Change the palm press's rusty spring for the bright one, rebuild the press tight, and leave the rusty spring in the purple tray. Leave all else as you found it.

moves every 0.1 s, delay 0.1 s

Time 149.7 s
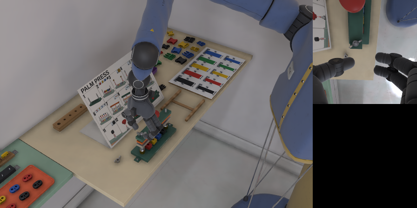C541 R482747490501600501580499441038t500468659i515528661m485529660e514620588

R465533497500503501500t500503500m500497500e489526486
R468537501t500505500e490528489
R471539502500502502500t500504500i500499500m500499500e491529492
R476540503500503502500t500505498i500497499m500497498e491532491
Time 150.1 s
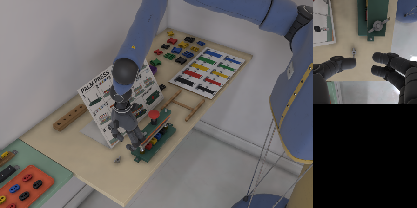C541 R466761489501600501578499438029t500472659i515524660m485524660e509630580

R479538503t500500499i500499500m500499500e493528493
R485531503500501501500t500503499i500497499m500497499
R491522502t500500501i500501501m500501501
R496511501
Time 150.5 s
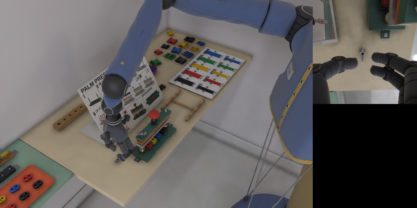C541 R458777491501600501577500436024t500475657i515522659m485522659e506641576

hold
hold
R501499499
R500501499
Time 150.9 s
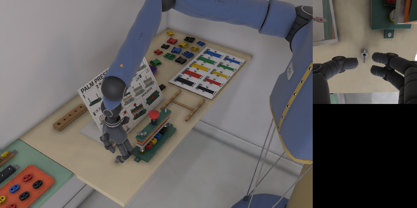C541 R457778491500600501577500436026t500475658i515523660m485523660e505643576

R500507500
R500513501499499501500
R500517501499498501500
R500518500
